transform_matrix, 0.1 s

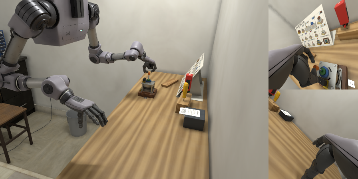R 323 -292 177, 35 -8 -93, 93 13 34, 96, tips 15 -12 123, 26 105 124, 5 106 125, -16 106 122, -40 102 103. L 384 443 175, -2 9 -100, -71 -70 -5, 8, tips 15 -29 108, 22 -61 110, 5 -43 68, -12 -41 60, -27 -38 55. Base. Camera 698 -911 658, -27 87 -41, 95 31 3
right matrix: -0.097 0.933 0.348 0.323 0.989 0.131 -0.076 -0.292 -0.116 0.337 -0.935 0.177; gripper: 0.096; thumb: 0.015 -0.012 0.123; index: 0.026 0.105 0.124; middle: 0.005 0.106 0.125; ring: -0.016 0.106 0.122; little: -0.040 0.102 0.103
left matrix: 0.703 -0.711 -0.020 0.384 -0.706 -0.702 0.095 0.443 -0.081 -0.053 -0.995 0.175; gripper: 0.008; thumb: 0.015 -0.029 0.108; index: 0.022 -0.061 0.110; middle: 0.005 -0.043 0.068; ring: -0.012 -0.041 0.060; little: -0.027 -0.038 0.055
base: 0.000 0.000 0.000

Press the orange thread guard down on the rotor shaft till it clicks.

right matrix: -0.096 0.933 0.348 0.323 0.989 0.130 -0.076 -0.291 -0.116 0.336 -0.935 0.177
left matrix: 0.706 -0.708 0.002 0.386 -0.708 -0.706 0.006 0.440 -0.003 -0.005 -1.000 0.178; thumb: 0.015 -0.030 0.108; index: 0.022 -0.062 0.110; middle: 0.005 -0.043 0.072; ring: -0.012 -0.040 0.065; little: -0.027 -0.037 0.058
